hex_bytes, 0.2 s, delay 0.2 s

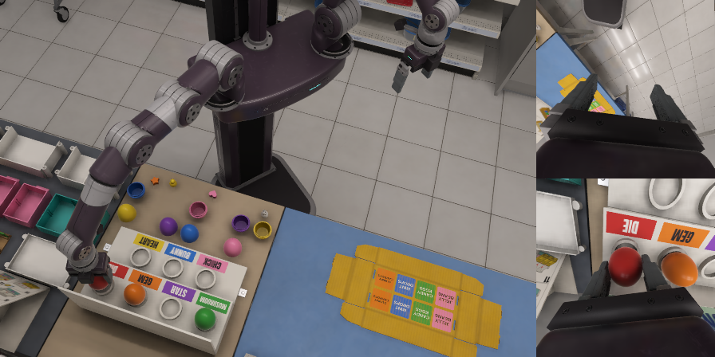R -430 1288 410, -3 100 -4, 100 3 3, 54. L 419 981 872, 0 100 0, 85 0 52, 94. Base. Camera 1405, 3 87 49, 100 -3 0

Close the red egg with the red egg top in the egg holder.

8078018407FA807801483800800800800800800000800800800
